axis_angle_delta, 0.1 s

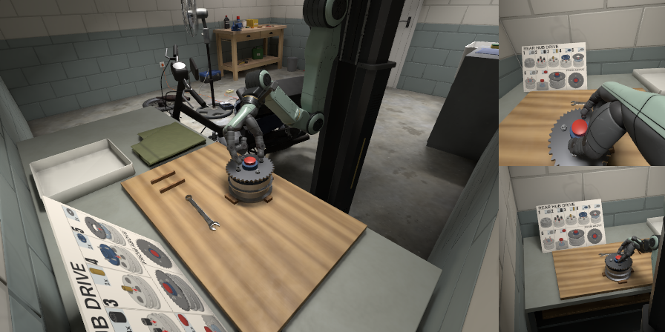R 451 231 143, -7 62 -78, 99 13 1, 36, tips 19 18 149, 20 94 150, 8 52 88, -13 48 78. Base. Camera 668 815 534, -29 -77 -56, -93 36 -2

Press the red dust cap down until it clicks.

position: 0.0 0.0 0.0; gripper: 3.9; thumb: 0.0 -0.1 0.0; index: 0.0 0.2 0.0; middle: 0.0 0.0 0.1; ring: 0.0 0.0 0.1
base: 0.0 0.0 0.0
